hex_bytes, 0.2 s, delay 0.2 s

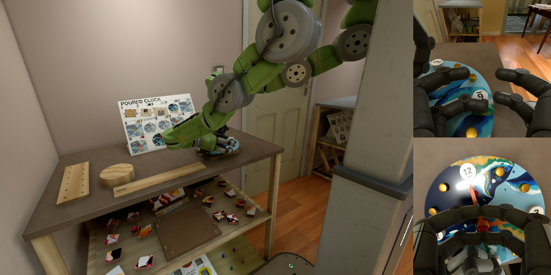R 24 303 845, -5 99 9, 96 3 27, 0, tips 18 -7 130, 18 6 130, -18 8 123, -18 -7 123. L 85 306 754, 87 29 40, 42 1 -91, 30, tips 18 23 131, 18 -23 131, -18 0 116, -18 23 131. Base. Camera 1211, -2 34 94, 100 5 0

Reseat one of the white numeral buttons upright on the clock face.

800800800800800800FFF8008008008008008008008008008008008007FE7F6800800800800C22800800800800800800800778838800800800800800800
